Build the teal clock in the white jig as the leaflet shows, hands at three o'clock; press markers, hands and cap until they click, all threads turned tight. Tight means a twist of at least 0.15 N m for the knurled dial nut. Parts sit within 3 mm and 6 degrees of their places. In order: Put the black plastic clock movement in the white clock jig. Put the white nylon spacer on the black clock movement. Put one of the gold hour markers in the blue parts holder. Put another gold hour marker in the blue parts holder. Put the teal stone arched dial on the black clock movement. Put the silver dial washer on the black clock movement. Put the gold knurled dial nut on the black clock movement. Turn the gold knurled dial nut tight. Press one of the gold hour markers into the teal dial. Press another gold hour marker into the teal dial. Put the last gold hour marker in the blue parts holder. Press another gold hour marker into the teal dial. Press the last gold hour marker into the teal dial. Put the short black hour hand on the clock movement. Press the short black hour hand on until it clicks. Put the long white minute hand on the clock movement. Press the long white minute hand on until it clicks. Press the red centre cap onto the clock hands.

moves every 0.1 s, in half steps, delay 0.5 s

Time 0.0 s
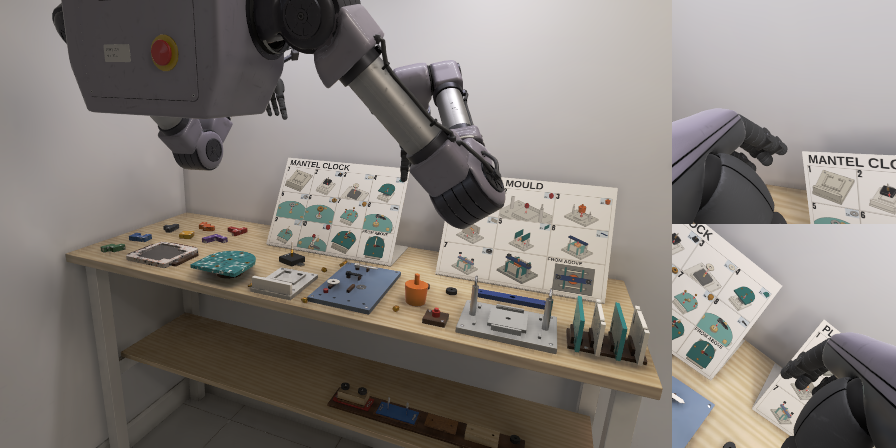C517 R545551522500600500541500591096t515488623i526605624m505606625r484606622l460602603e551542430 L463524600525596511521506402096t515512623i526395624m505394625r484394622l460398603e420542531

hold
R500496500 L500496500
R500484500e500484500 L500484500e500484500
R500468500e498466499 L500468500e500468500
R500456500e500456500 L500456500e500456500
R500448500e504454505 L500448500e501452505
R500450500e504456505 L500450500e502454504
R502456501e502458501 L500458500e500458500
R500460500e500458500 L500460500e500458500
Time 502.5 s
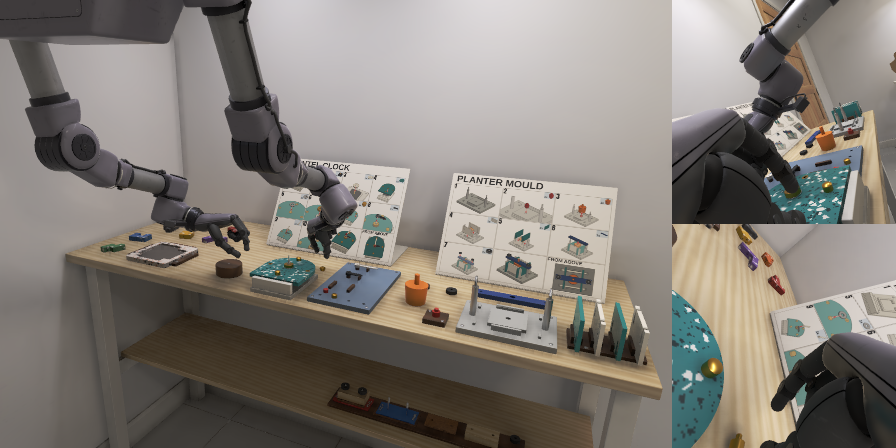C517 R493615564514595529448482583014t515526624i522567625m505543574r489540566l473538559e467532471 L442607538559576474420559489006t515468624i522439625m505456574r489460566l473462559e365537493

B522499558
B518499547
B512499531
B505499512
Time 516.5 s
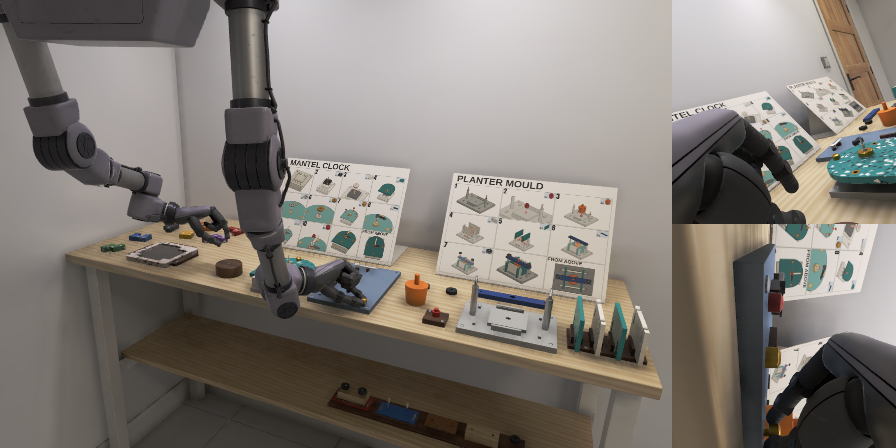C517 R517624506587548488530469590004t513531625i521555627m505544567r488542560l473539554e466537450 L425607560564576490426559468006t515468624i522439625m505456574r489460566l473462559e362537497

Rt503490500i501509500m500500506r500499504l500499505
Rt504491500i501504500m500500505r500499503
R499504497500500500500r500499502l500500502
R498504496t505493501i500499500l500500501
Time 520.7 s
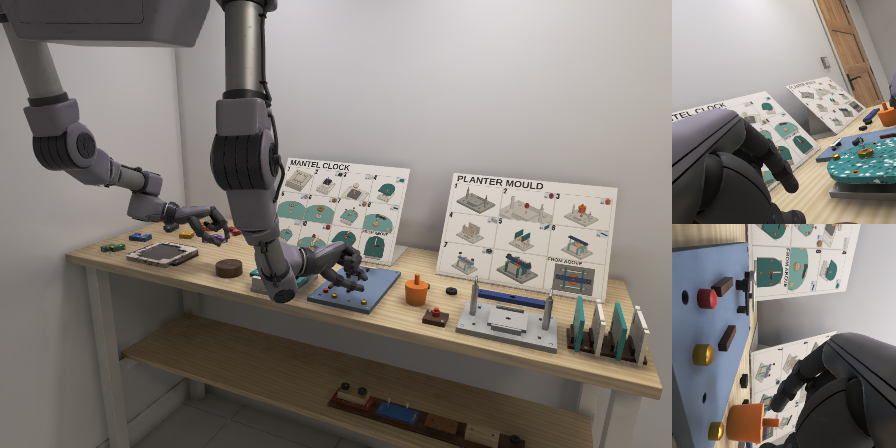C517 R517613506587548488529469590014t515526624i522566625m505543574r489540566l473538559e464533438 L425606560564576490426559468006t515468624i522439625m505456574r489460566l473462559e362537497

Rt500467498i503531497
Rt500475496i502521496
hold
hold
hold
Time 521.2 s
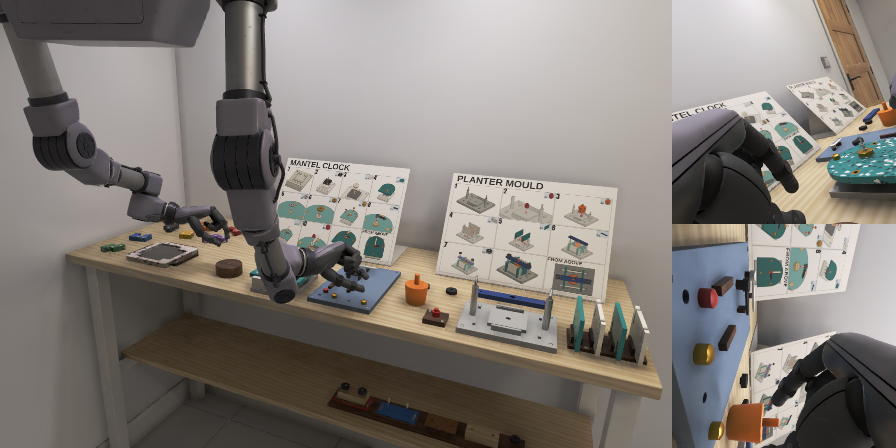C517 R517613506587548488529469590036t515513627i524583628m505543574r489540566l473538559e464533439 L425607560564576490426559468006t515468624i522439625m505456574r489460566l473462559e362537497

Ri500501500
hold
hold
B500500499
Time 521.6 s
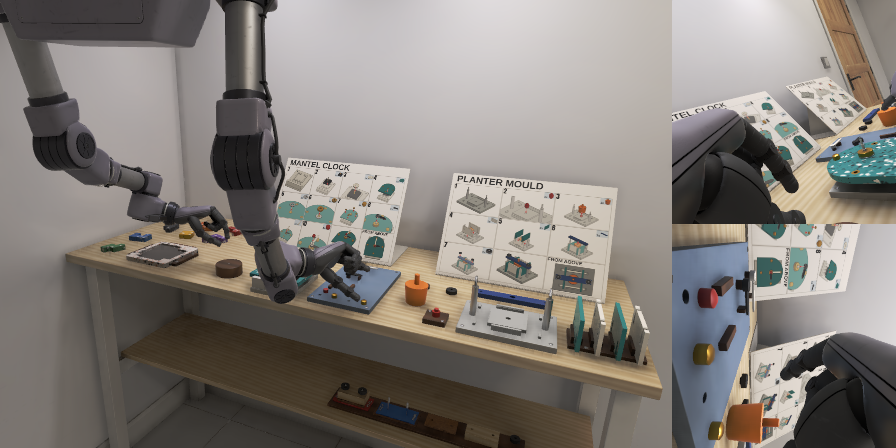C517 R517613506587548488529469590071t515488623i526604624m505543574r489540566l473538559e464533439 L425607560564576490426559468006t515468624i522439625m505456574r489460566l473462559e362537497

B496498491
B489494475
B480490457
B474487445
B473487440
B474488442
B478490452
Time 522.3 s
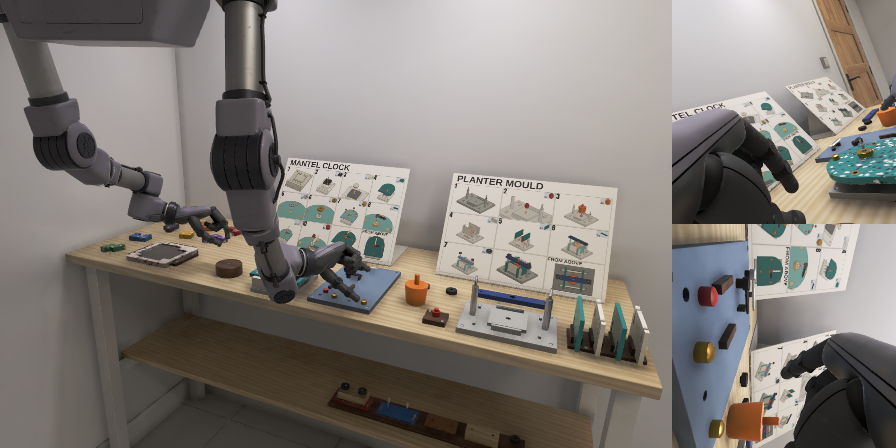C517 R518613504587548487531469590071t515488623i526605624m505543574r489540566l473538559e464533435 L427606559564576489425559470006t515468624i522439625m505456574r489460566l473462559e364537496

B485492467
hold
hold
hold
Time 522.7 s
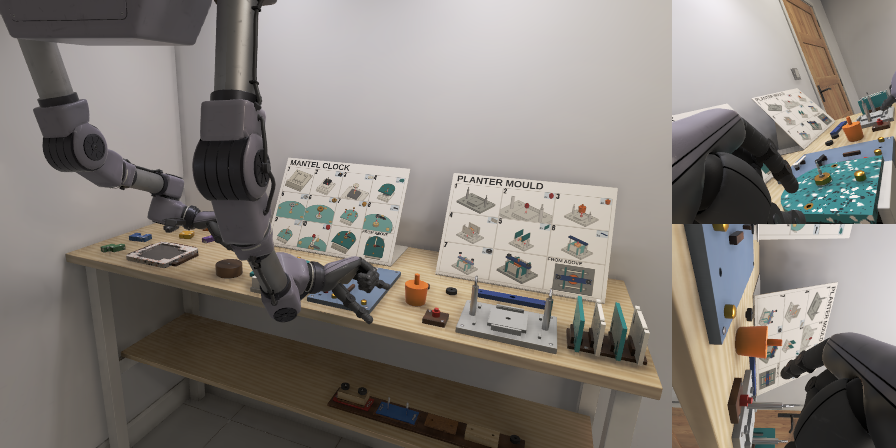C517 R526613472583548473545469584071t515488623i526605624m505543574r489540566l473538559e461533413 L445607542561576479421559482006t515468624i522439625m505456574r489460566l473462559e372537491

hold
hold
hold
hold
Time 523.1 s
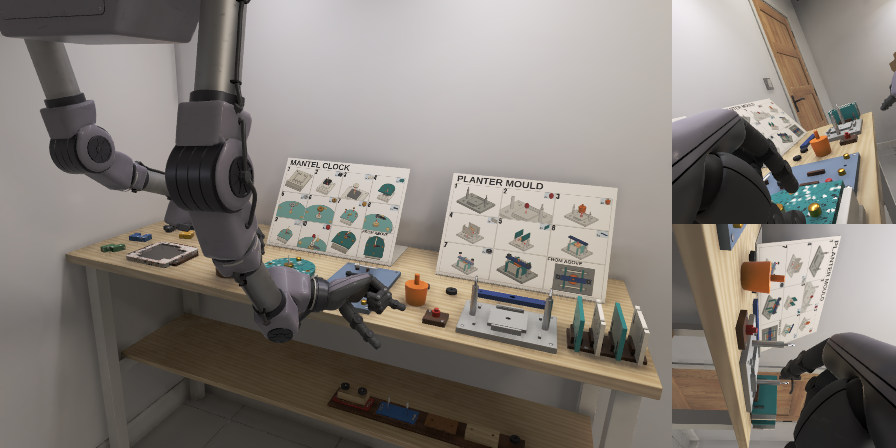C517 R528613457581548466552469580071t515488623i526605624m505543574r489540566l473538559e459533405 L452607533559576474420559489006t515468624i522439625m505456574r489460566l473462559e375537488

hold
hold
Rt500502501i500498501
R499500506502502504500t500509501i499493501
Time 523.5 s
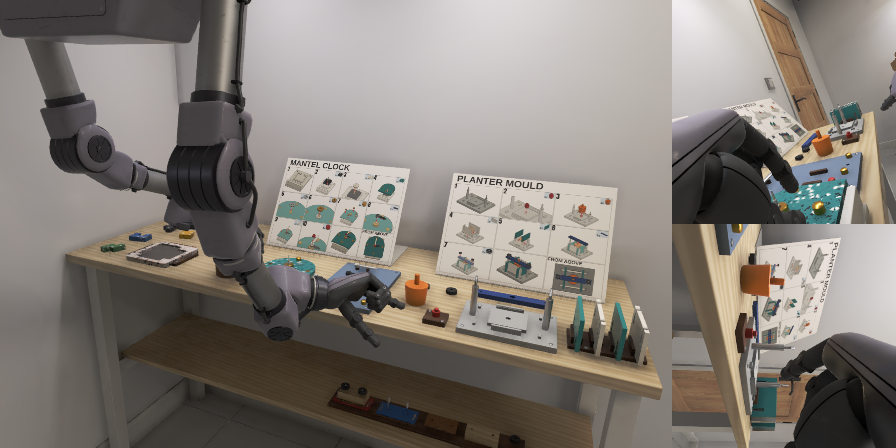C517 R527613458581548466552469580071t515488623i526605624m505543574r489540566l473538559e459533406 L452607534559576474420559489006t515468624i522439625m505456574r489460566l473462559e375537489

R498502515507504509500t500513501i499490501
R497504524512508514500t500514500i499489500
R497504528516510516500t500512494
R494504534517510518500t500511490i499494497
R493504538518512520500t500510486i499493493
R495504539519512523500t500510489i499490489
R496504537519512523500t500510493i499490486
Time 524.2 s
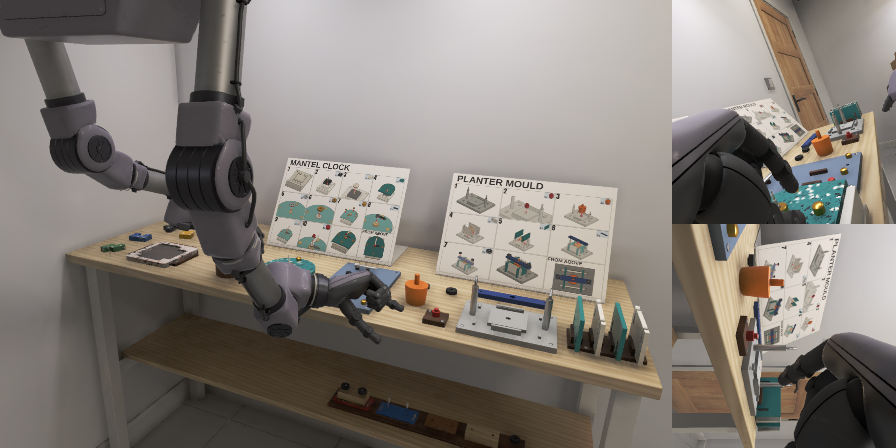C517 R527613460577555466556469577053t515500624i525594627m505543574r489540566l473538559e458534407 L452607533559576474420559489006t515468624i522439625m505456574r489460566l473462559e375537489

R494506536519512523500t500511498i499491491
R493506538520512521500t500507499i499491495
R494506536518512520500t500504500i499490499
R496506535517512522500i499495500
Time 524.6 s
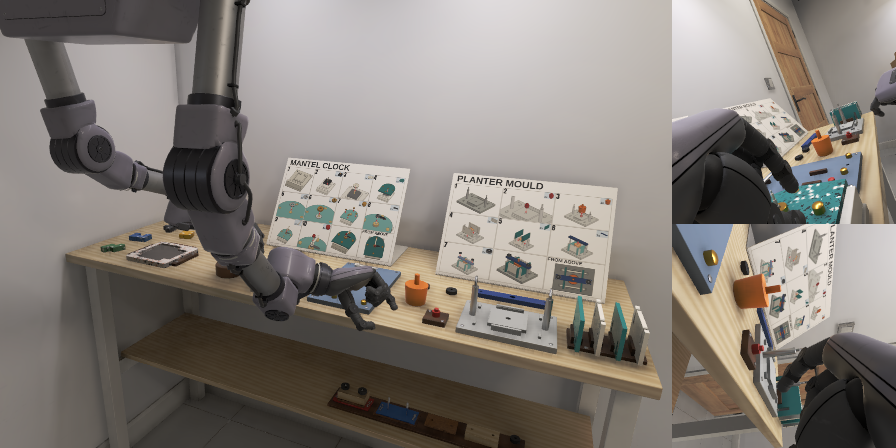C517 R525615468565570468567468567034t515514611i524583619m505543574r489540566l473538559e456535410 L452607534559576474420559489006t515468624i522439625m505456574r489460566l473462559e375537488

R496506537519512523500i499495500
R496506537520512521500
R494506536520512521500t500501500
R496506535519512523500t500498500
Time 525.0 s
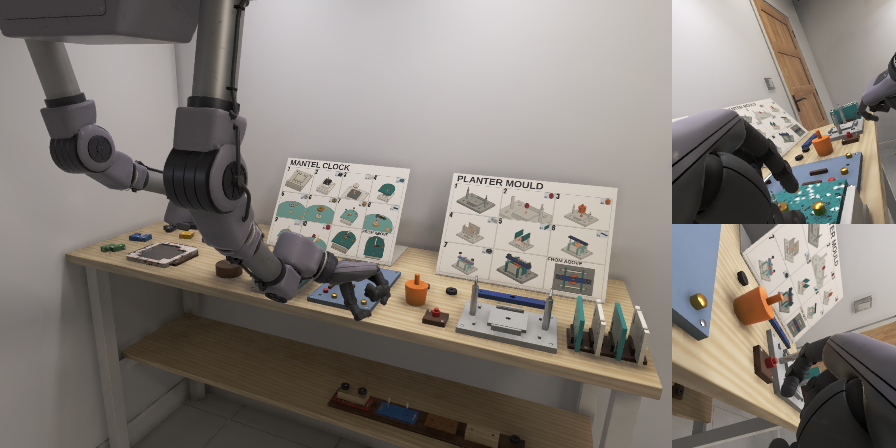C517 R524617476549583474578471556018t515524608i523571610m505543574r489540566l473538559e455536415 L452607533559576474420559489006t515468624i522439625m505456574r489460566l473462559e375537488

R496506535517514522500t501501499i500497499m500500499r500500499l500500499
R496506537520514521500t500499500i500499500m500500501r500500501l500500501
R494508536520512521500t500501500m500500501l500500501
R496508535519512523500t500502500i500501500m500500501r500500501
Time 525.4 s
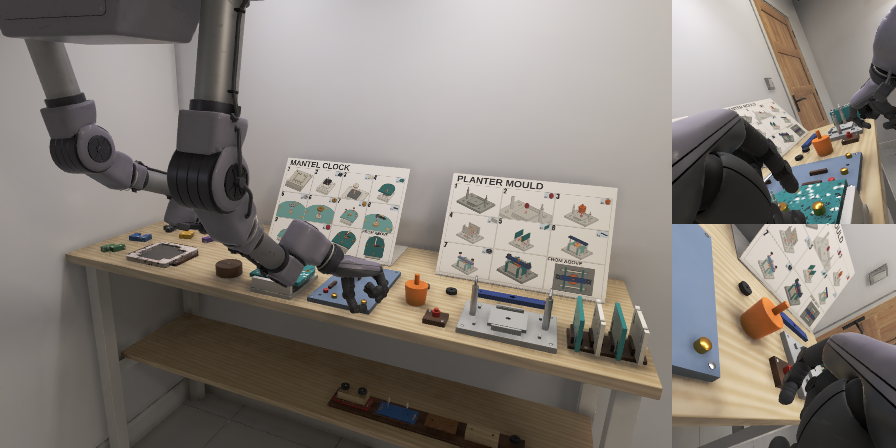C517 R522619485533593483586478545015t515525608i523566610m505543574r489540566l473538559e455537419 L452607533559576474420559489006t515468624i522439625m505456574r489460566l473462559e375537488

R496506535517512522500t500502500i500501500
R496506535518512520500l500500499
R496508530516510519500
R498506527515510518500
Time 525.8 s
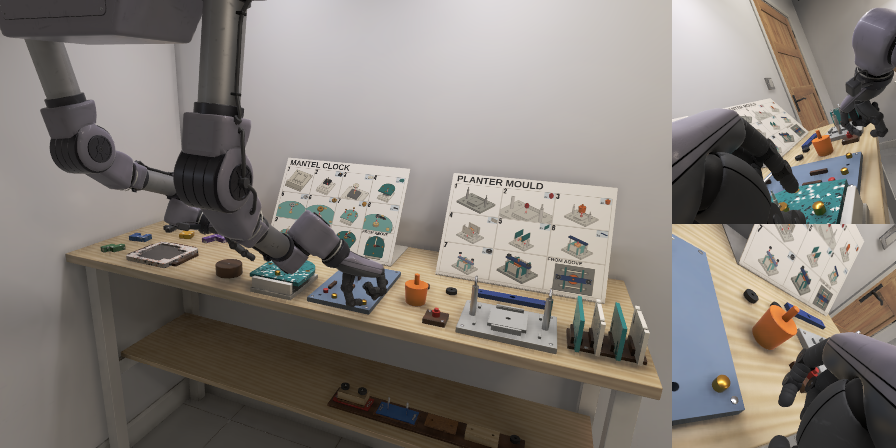C517 R520620493515599495593487534014t516525608i523565609m505543575r489540566l473538560e456537424 L452607533559576474420559489006t515468624i522439625m505456574r489460566l473462559e375537488

R499504521511508513500
R498504515507504509500
R498502508504502505500
hold
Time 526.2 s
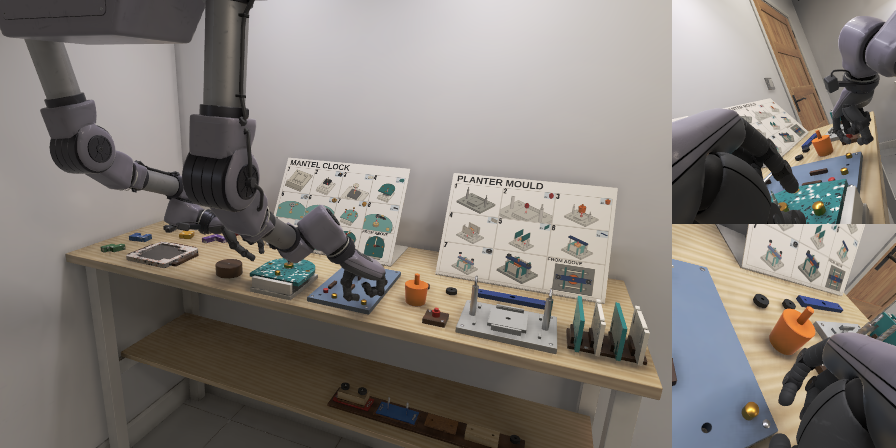C517 R519622500500600508597499524013t516527608i523566609m505543575r489540566l473538559e458538428 L452607533559576474420559489006t515468624i522439625m505456574r489460566l473462559e375537488

hold
hold
R504510500
R508520502
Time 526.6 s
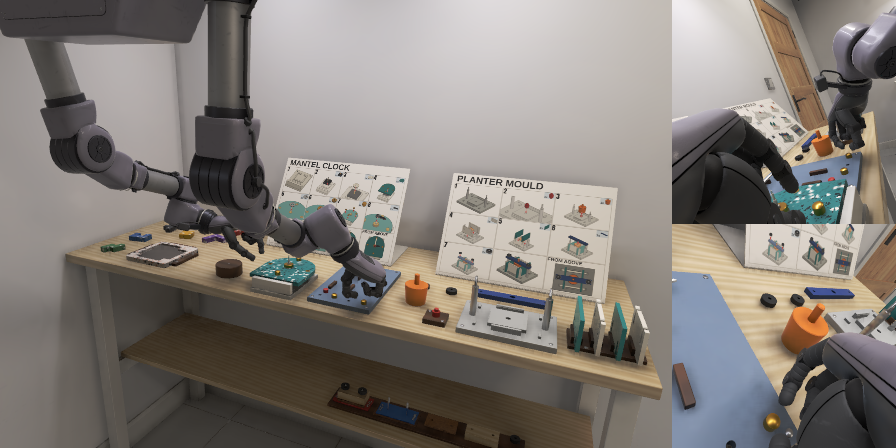C517 R518623504493599514598505521013t516527608i523566609m505543575r489540566l473538559e459538430 L452607533559576474420559489006t515468624i522439625m505456574r489460566l473462559e375537488

R507520504
R503516502499500497500
R502514501
R500514500500500500500
R500508500
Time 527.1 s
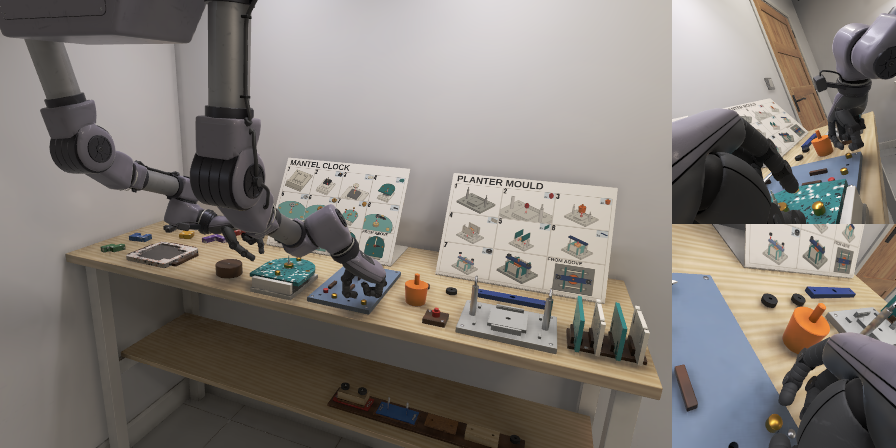C517 R519624504492599514598505521013t516527608i523566609m505543575r489540566l473538559e460538432 L452607533559576474420559489006t515468624i522439625m505456574r489460566l473462559e375537489

hold
hold
R498500499i500502502
R500496500500500500500
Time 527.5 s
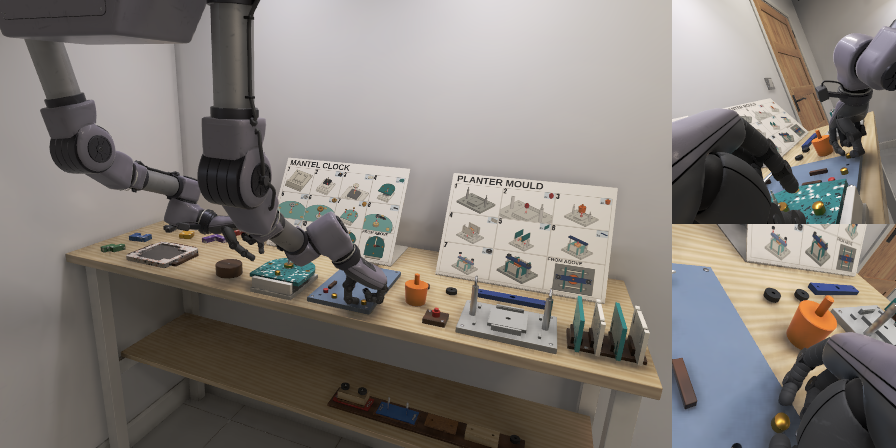C517 R519628505493599514598504520013t516527608i523566609m505543575r489540566l473538559e462539434 L452607533559576474420559489006t515468624i522439625m505456574r489460566l473462559e375537488

R501496498500500496500
R501500498502500492500
R498502499i500500499
hold
Ri500499499
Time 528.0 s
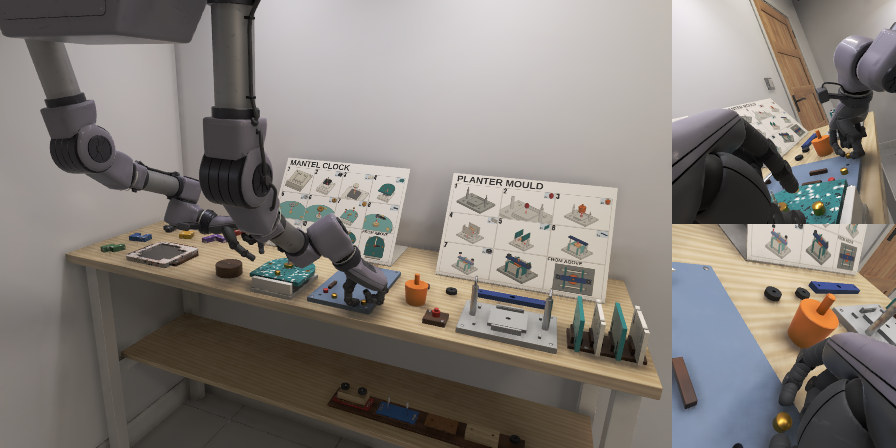C517 R519628505493599514598504520013t516527608i523566610m505543575r489540566l473538559e462539433 L452607533559576474420559489006t515468624i522439625m505456574r489460566l473462559e375537489

Rt500502500i500498500
Rt500505500i500495500
hold
Ri500495500
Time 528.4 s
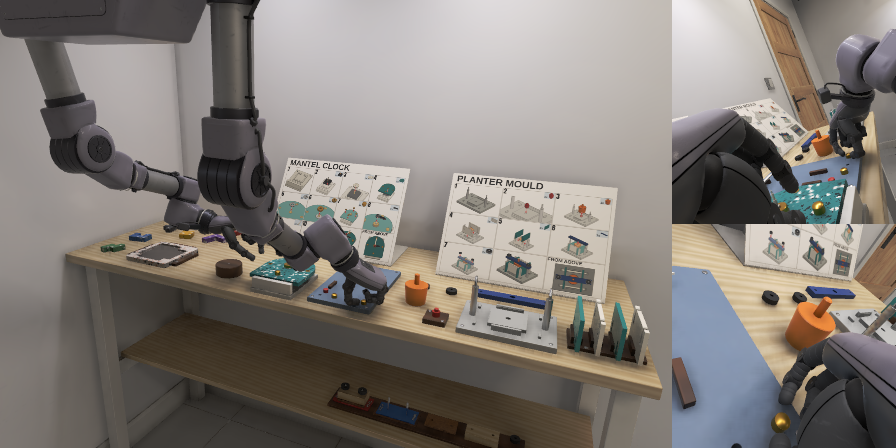C517 R520628505497599515598500520013t516527608i523566609m505543575r489540566l473538559e461538433 L452607533559576474420559489006t515468624i522439625m505456574r489460566l473462559e375537489

Ri500495500
Rt500501500i500495500
Rt500502500i500495500
Rt500501500i500499500
Rt500501499i500498499m500500499r500500499
Rt500503498i500497497m500500497r500500497l500500498
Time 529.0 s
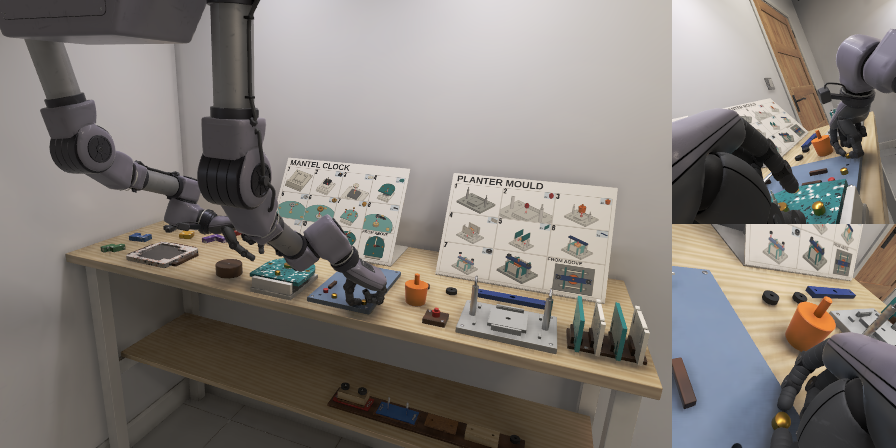C517 R520628505497599515598500520005t516532608i522560610m505543575r489540566l473538559e461538433 L452607533559576474420559489006t515468624i522439625m505456574r489460566l473462559e375537489

hold
Rt501505498i500496498m500500497r500500497l500500497
Rt501504499m500500497r500500497
Rm500500497r500500497l500500498
Rm500500497r500500497l500500498
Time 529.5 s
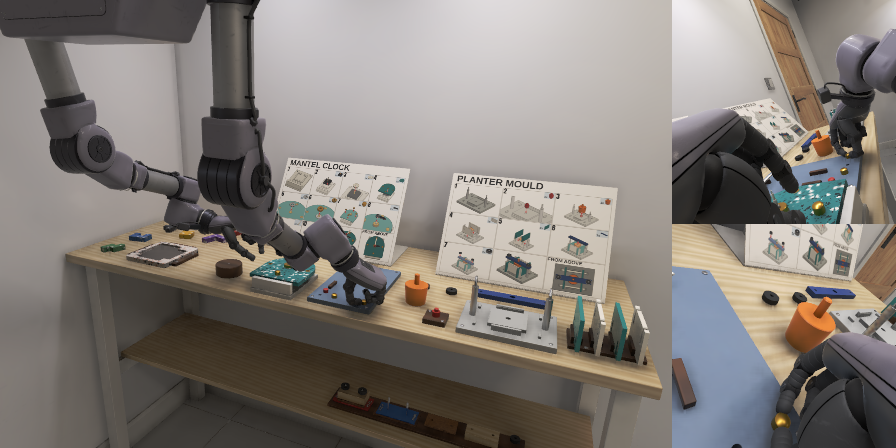C517 R520628505497599515598500520003t516532608i522557609m505544574r489540565l473538559e461538433 L452607533559576474420559489006t515468624i522439625m505456574r489460566l473462559e375537489

Rm500500497r500500497l500500498
hold
R499500502m500500497r500501498l500501498
hold
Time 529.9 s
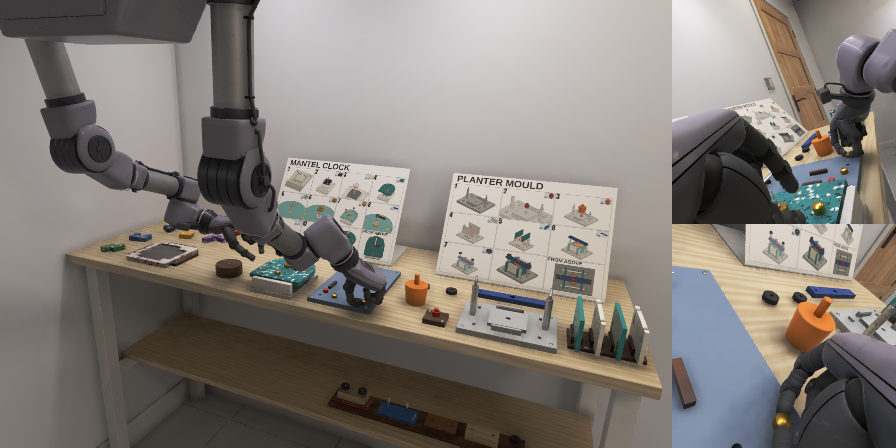C517 R520628505497599515598500520003t515533608i522557609m505544570r489540561l473538556e461538433 L452607533559576474420559489006t515468624i522439625m505456574r489460566l473462559e375537489

hold
Rm500501499r500502499l500501499
hold
hold
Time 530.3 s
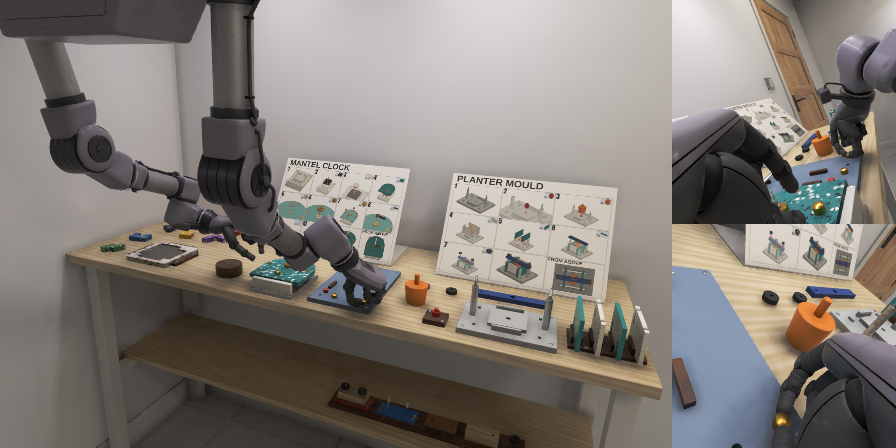C517 R520628505497599515598500520003t515533608i522557609m505544567r489540558l473538554e461538433 L452607533559576474420559489006t515468624i522439625m505456574r489460566l473462559e375537489

R500496500
R500494500
R500496500
R500496500
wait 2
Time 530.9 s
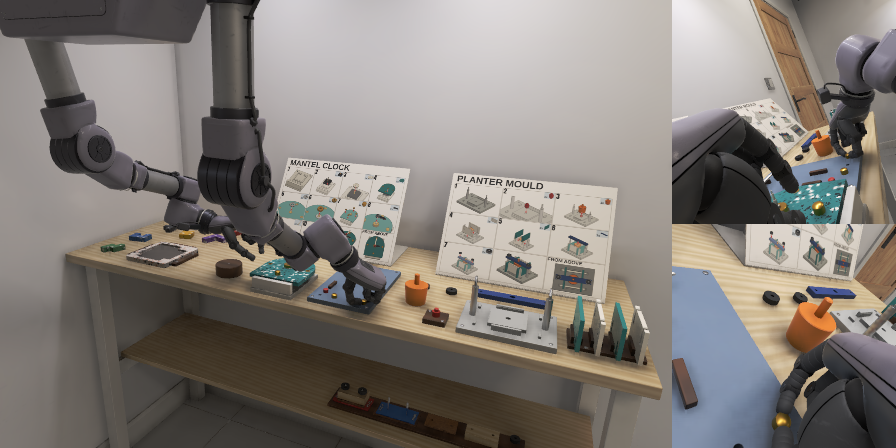C517 R520627505497599515598500520003t515533608i522557609m505545565r488543557l472539552e461538433 L452607533559576474420559489006t515468624i522439625m505456574r489460566l473462559e375537489

hold
R500494500 L506516501t500497500i500502500
R500488500 L513530501500502500500t500495500i500503500
R499482502 L512534503
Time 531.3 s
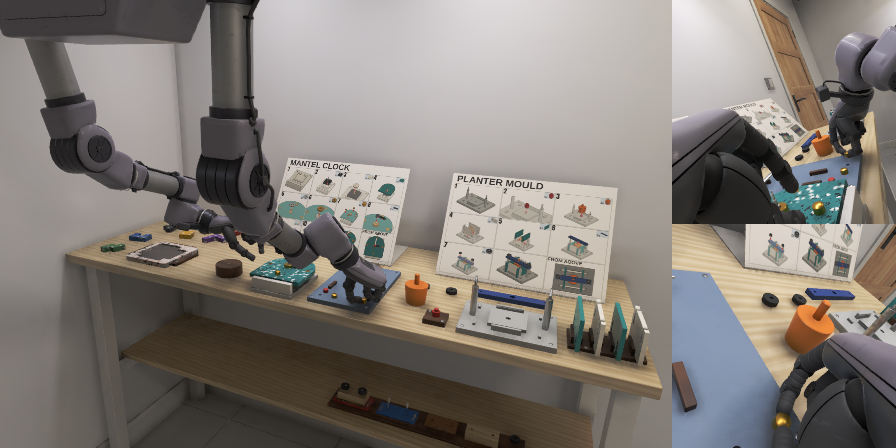C517 R520626505497599515598500520003t515533608i522557609m505545565r488543557l472539552e461538432 L452607533559576474420559489006t515468624i522439625m505456574r489460566l473462559e375537489

R499478502500498500500 L506530501t500495500i500503500
R495478504500492500500 L500518500t500496500i500503500
R490478508500484500500 Lt500496500i500503500
R485484514500474500500 Lt500496500i500504500
R481490519500468500500 Lt500496500i500504500
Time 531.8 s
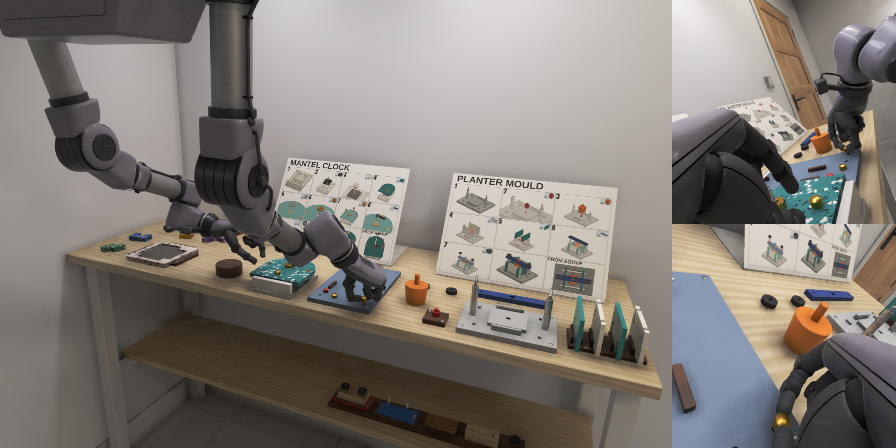C517 R520625505497599515598500520003t515533608i522557609m505545565r488543557l472539552e460538431 L454611534559576474420559489002t515465624i521441625m505456574r489460566l473462559e378536495

R479494520500466500500 Li500504500
R479494520500464500500 Lt500499500i500504500
R479494520500464500500 Lt501494498i500505498
R479494520500464500500 Lt501487495i499511495m500500497r500500497l500500498
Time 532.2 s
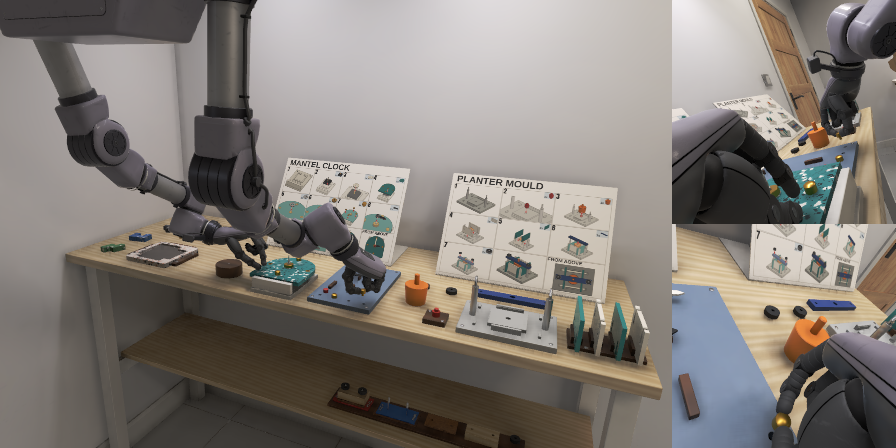C517 R518620506496599515596500529003t515533608i522557609m505545565r488543557l472539552e458538429 L454614534559576474420559489000t515460624i521444625m505456574r489460566l473462559e379535498

R478494522500464500500
R479494520500464500500 Lt501495499i500503499m500500497r500500497l500500497
R480494521500464500500 Li500503499m500500497r500500497
R479494520500464500500 Lm500500497r500500497l500500498
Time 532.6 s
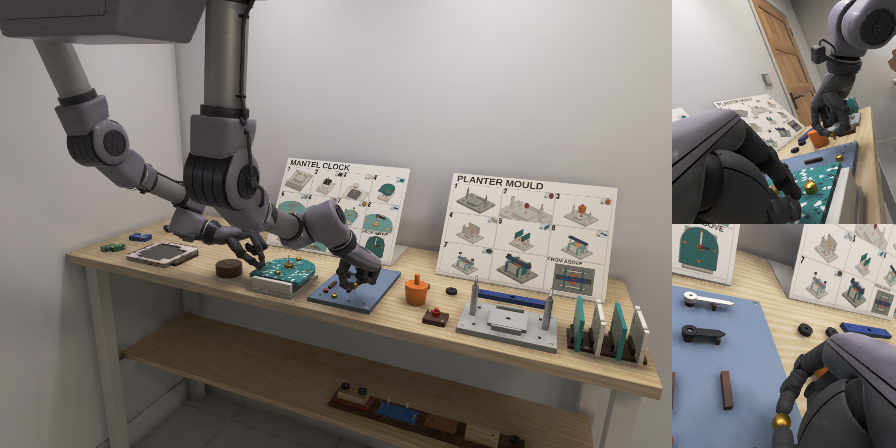C517 R513619511492599513585500552003t515533608i522557609m505545565r488543557l472539552e457538429 L454614534559576474420559489000t515459625i521448626m505456574r489460566l473462559e379535498

R478494522500464500500 Lm500500497r500499498l500499498
R478494522499462502500 Li500503499
R480492521499462502500 Lt501496498
R480492521500464500500
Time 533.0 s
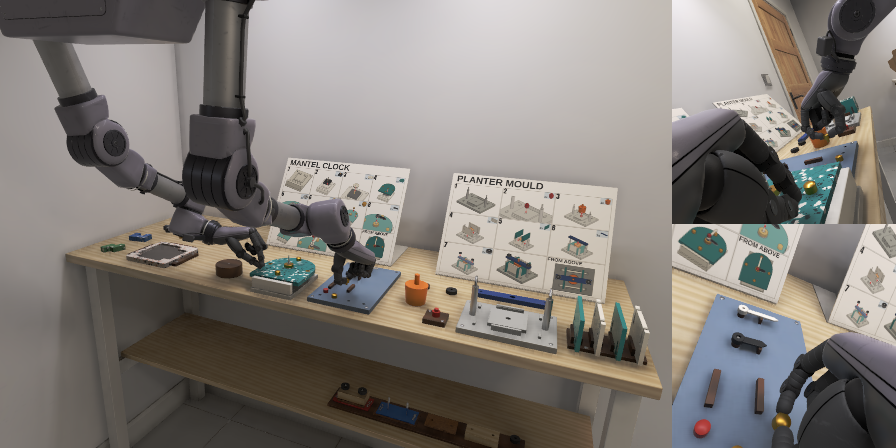C517 R508617516489599510566499575003t515533608i522557609m505545565r488543557l472539552e457538430 L454614534559576474420559489000t514457624i521448625m505456570r489459562l473462556e379535497

R479494520500464500500 Lm500500501
R478494522500464500500 Lt501497499
R479494520500464500500
R479494520500464500500
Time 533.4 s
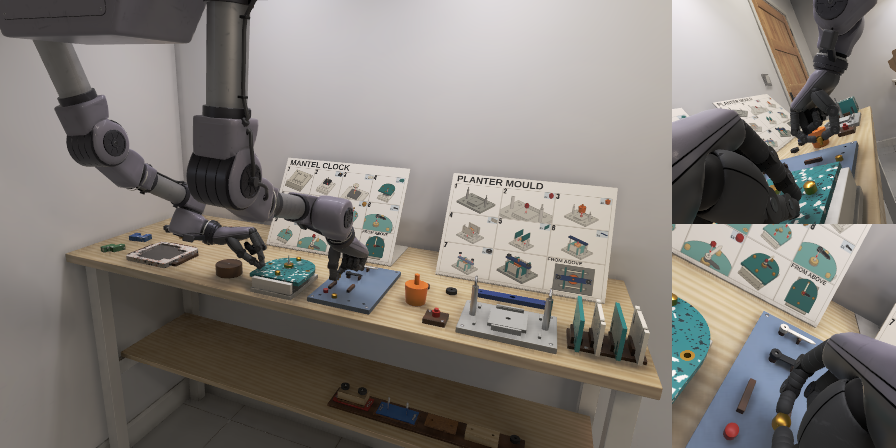C517 R504616520487599507546500589003t515533608i522557609m505545565r488543557l472539552e459538432 L454614534559576474420559489000t514457624i521447626m505456568r488459560l473461554e379535497

R478494522499464502500
R478492522499464502500
R478492522500464500500
R479494520500464500500
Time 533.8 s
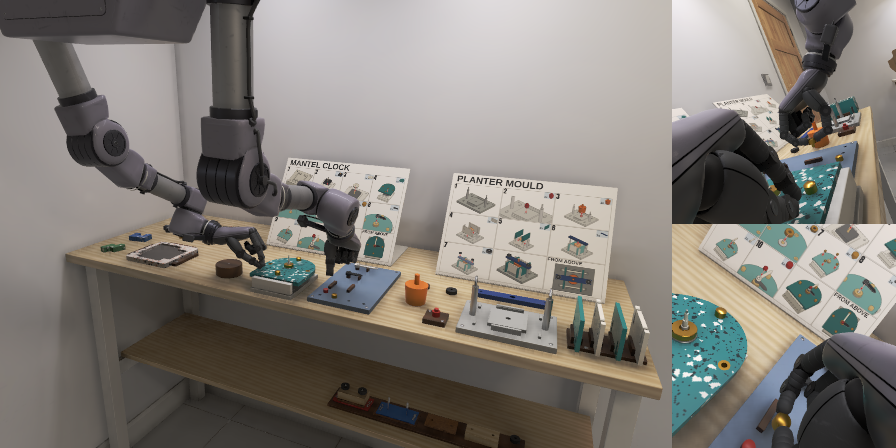C517 R499615524487599503520500598003t515533608i522557609m505545565r488543557l472539552e461539436 L454614534559576474420559489000t514457624i521447626m505456568r488459560l473461554e379535497

R478494522499464502500
R479494523500464500500
R478498522500464500500
R477502519499464502500
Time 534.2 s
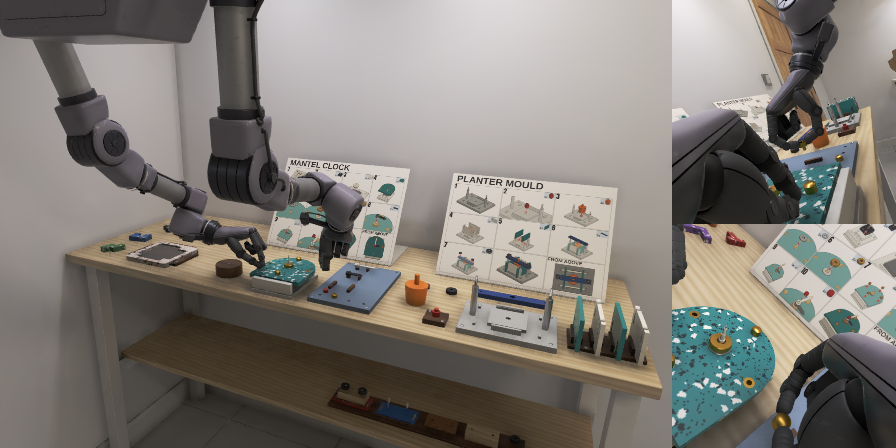C517 R494613528486599499493500600003t515533608i522557609m505545565r488543557l472539552e464538442 L454614534559576474420559489000t514457624i521447626m505456568r488459560l473461554e379535497

R482506517497468501500
R484510516498472499500
R488518512500482500500
R491522507500490500500
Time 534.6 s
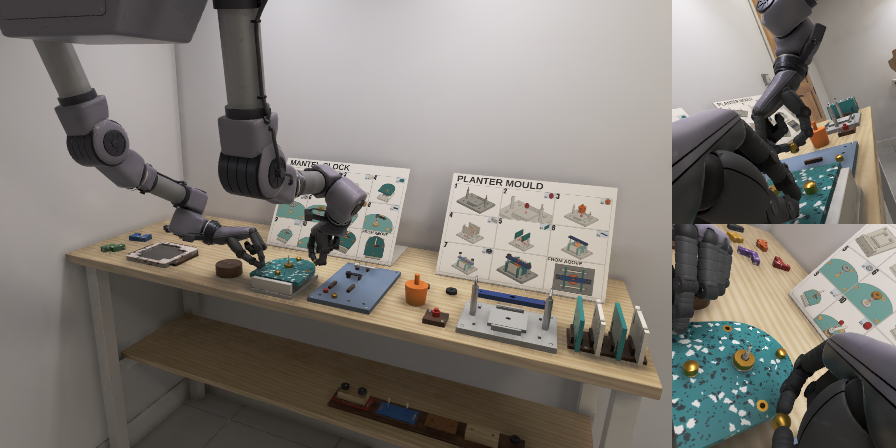C517 R489612533488599496467500594003t515533608i522557609m505545565r488543557l472539552e467537450 L454614534559576474420559489000t514457624i521447626m505456568r488459560l473461554e379535497

R499514502500496500500
hold
hold
R500500500
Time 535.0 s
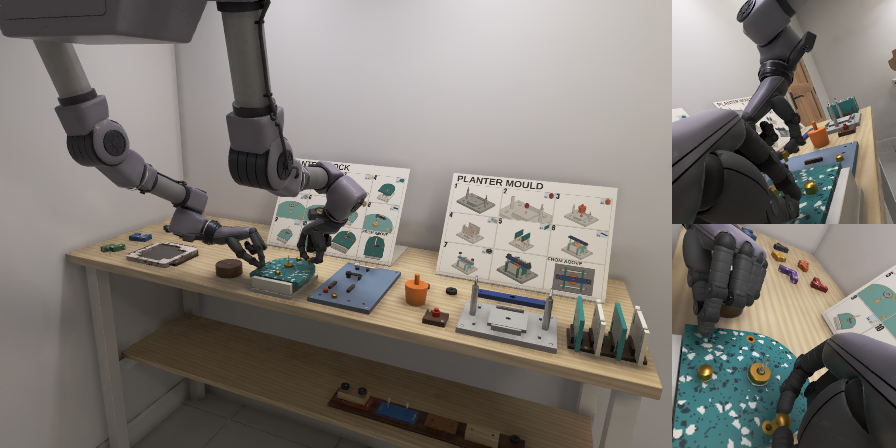C517 R485615537489599492445501584003t515533608i522557609m505545565r488543557l472539552e469535458 L454614534559576474420559489000t514457624i521447626m505456568r488459560l473461554e379535497

L500502500
L498506499
L497510501
L496514500
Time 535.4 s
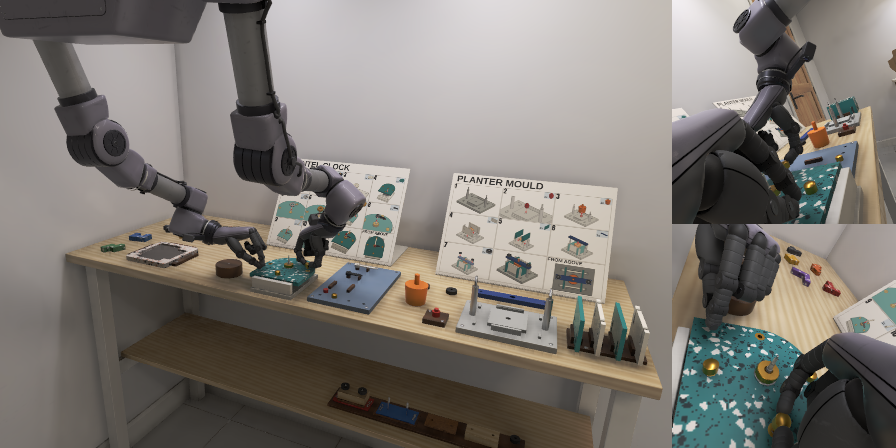C517 R485617537489599492444501583003t515533608i522557609m505545565r488543557l472539552e470535460 L454614534559576474420559489000t514457624i521447626m505456568r488459560l473461554e379535497

L496514500
L495514497
L496514495t501490496i499512495l500500501
L498512496t502484492i498522489m500500499r500500499l500500499
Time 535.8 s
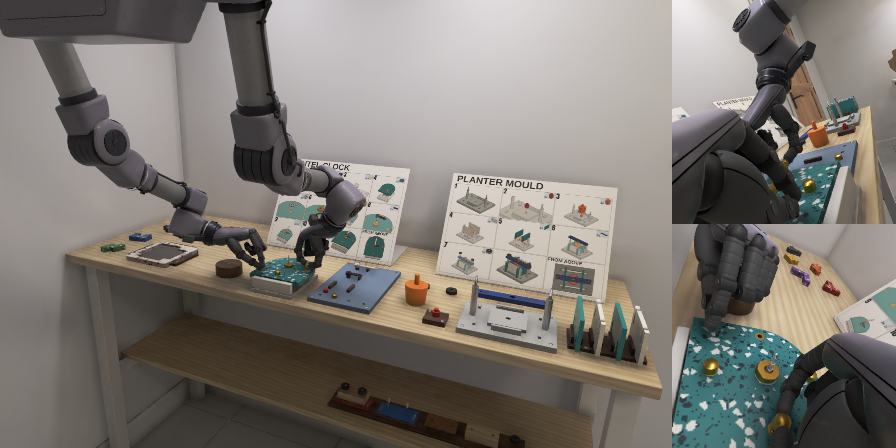C517 R485617537489599492444501583003t515533608i522557609m505545565r488543557l472539552e470535460 L454615533559576474420559489000t514457624i521447626m505456568r488459560l473461554e379535499

Lt502482490i498526486m500500497r500499498l500500498
Lt503484491i498525487r500499497
Lt503493496i499515493m500500497l500499498
Lt504499499i500507497m500500497r500499498l500499498
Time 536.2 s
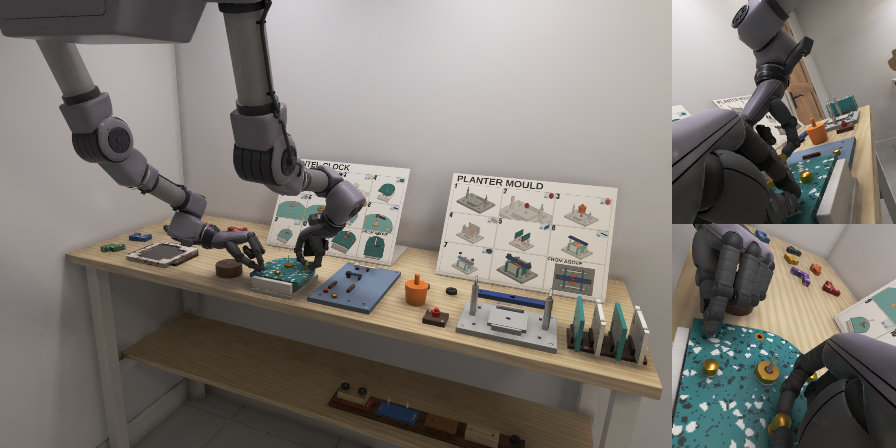C517 R485617537489599492444501583003t515533608i522557609m505545565r488543557l472539552e470535460 L453617534560576474420559489000t515452622i521445626m505456568r488459560l473461554e379534502

R499502502 L494508499t504504502i500501500m500500498r500500499l500499499
R499504502498500499500 L494510499t504502502m500500502r500501502l500501502
R501506503499500497500 Lm500500504r500502504l500501503
R500506500499500497500 Li500504498l500501503
